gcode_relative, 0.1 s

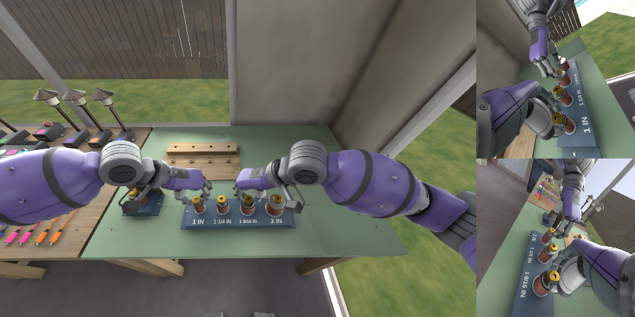R 378 -32 97, 1 0 -100, 37 93 0, 17, tips 14 31 124, 24 63 125, 6 63 125, -10 41 58. L 376 124 96, -1 1 -100, -38 93 1, 25, tips 16 -26 124, 24 -67 125, 6 -67 125, -10 -42 59. Base. Head 0 48. Camera 150 0 528, 67 0 -74, 0 -100 0

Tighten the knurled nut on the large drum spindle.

T1 G91 G1 X0.0 Y0.0 Z0.0 A0.2 B0.0 C-10.4 S1.7
T1 M100 (thumb) 0.0 -2.1 0.1
T1 M100 (middle) -0.1 1.0 -0.1
T1 M100 (ring) 0.0 0.8 -1.6
T2 G91 G1 X0.1 Y-0.5 Z-0.3 A-0.1 B0.1 C10.7 S18.3
T2 M100 (thumb) 0.9 -5.0 -2.0
T2 M100 (index) 0.0 0.8 -1.0
T2 M100 (middle) 0.0 0.8 -1.0
